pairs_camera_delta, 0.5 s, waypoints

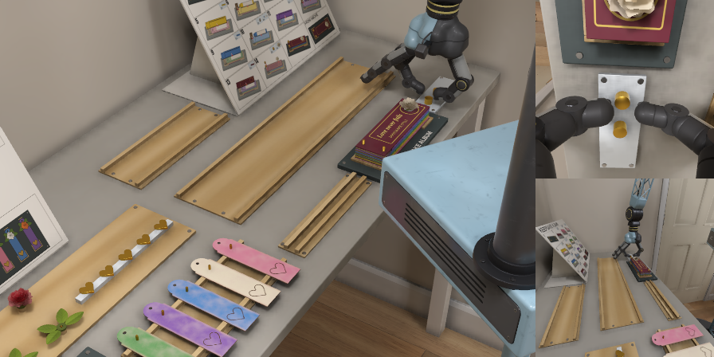R 320 -168 1615, -2 80 60, -84 -34 42, 19, tips 0 -22 158, 30 124 157, 0 19 160, -30 124 158. Camera 853, -1 -80 -60

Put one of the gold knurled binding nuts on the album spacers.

position x=+1 y=+6 z=+5 rotation rx=+0.0 ry=-0.1 rz=+0.2 grip=-14 thumb thumb_x=+0 thumb_y=+5 thumb_z=+0 index index_x=+0 index_y=+1 index_z=+0 middle middle_x=+0 middle_y=-7 middle_z=+0 ring ring_x=+0 ring_y=+1 ring_z=-2
